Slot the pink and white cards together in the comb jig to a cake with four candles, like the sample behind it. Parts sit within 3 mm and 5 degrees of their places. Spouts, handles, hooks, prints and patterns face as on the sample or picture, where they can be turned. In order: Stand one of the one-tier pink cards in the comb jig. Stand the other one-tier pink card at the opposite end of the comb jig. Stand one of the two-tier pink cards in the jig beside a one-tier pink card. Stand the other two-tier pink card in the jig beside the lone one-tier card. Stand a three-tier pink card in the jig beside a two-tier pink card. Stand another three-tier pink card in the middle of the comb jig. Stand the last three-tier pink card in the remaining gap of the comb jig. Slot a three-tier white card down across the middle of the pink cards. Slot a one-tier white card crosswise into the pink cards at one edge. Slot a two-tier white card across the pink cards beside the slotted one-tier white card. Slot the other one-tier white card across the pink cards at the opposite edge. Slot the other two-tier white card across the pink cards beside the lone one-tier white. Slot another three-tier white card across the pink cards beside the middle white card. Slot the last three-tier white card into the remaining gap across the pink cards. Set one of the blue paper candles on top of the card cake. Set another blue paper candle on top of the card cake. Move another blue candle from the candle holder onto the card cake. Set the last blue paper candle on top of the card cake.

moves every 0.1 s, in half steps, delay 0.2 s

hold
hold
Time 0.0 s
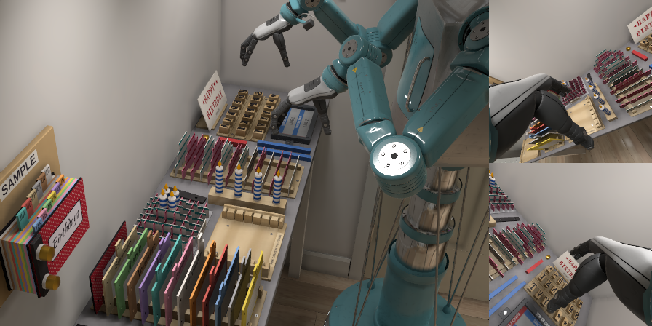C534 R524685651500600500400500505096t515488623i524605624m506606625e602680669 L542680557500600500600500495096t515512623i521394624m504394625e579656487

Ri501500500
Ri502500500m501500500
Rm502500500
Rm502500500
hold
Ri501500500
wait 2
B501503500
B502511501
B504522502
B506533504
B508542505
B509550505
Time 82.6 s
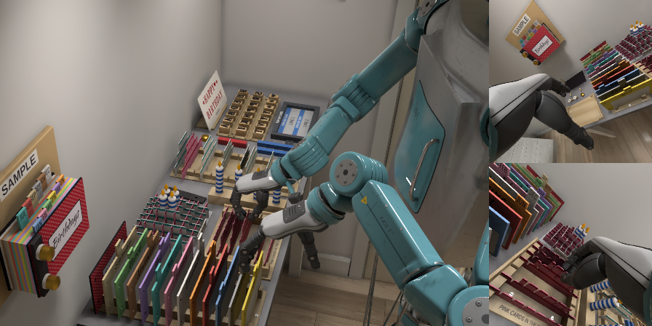C534 R512725533490599504405489528006t515536624i524558626m506558625e577677589 L525680448500600500600500501096t515512623i521394624m504394625e583646384

R500490500
R500478500
R498462503m500501500e487490508
R496446509e484484513
R487438528e485478528
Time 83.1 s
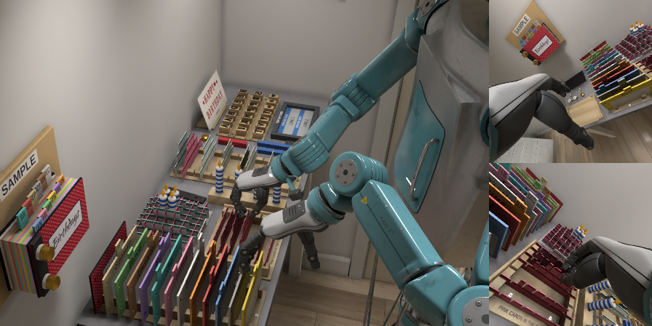C534 R512722533490599504405489528007t515536625i524558626m506558625e576677589 L525680448500600500600500501096t515512623i521394624m504394625e583646384

R476436551
R464456578500498500500
R455478594500498503500
R455494601
R455500601e512462563
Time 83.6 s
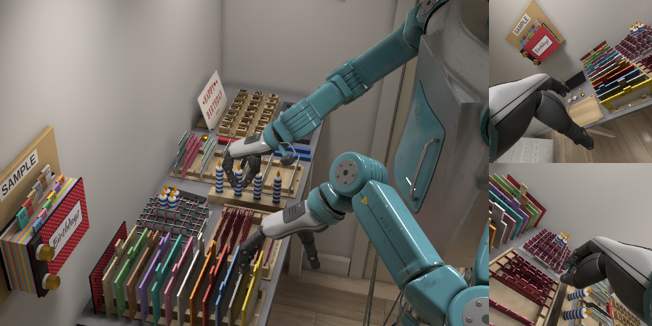C534 R507709544490599504405489528008t515536625i524558626m506559625e573671598 L525680448500600500600500501096t515512623i521394624m504394625e583646384

R454500602
R452500601499498502500
R454500602
R454500602
R454500602502498501500
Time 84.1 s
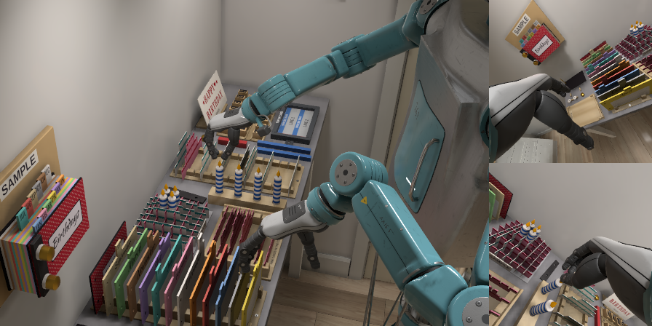C534 R494708573489599503404488526008t515536625i524558626m506559625e577661614 L525680448500600500600500501096t515512623i521394624m504394625e583646384

R454502602
R454506602500500503500e496472519
R455512598
R459522591
R463532579
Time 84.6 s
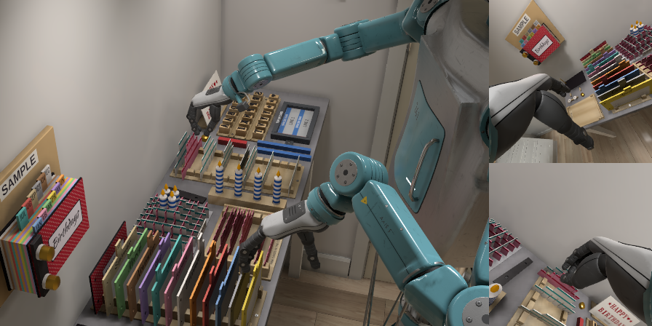C534 R482709600488599503404487526008t515536625i524558626m506559625e578654621 L525680448500600500600500501096t515512623i521394624m504394625e583646384

R475544556
R485550531502498501500
R494540513
R499526502
R501514498
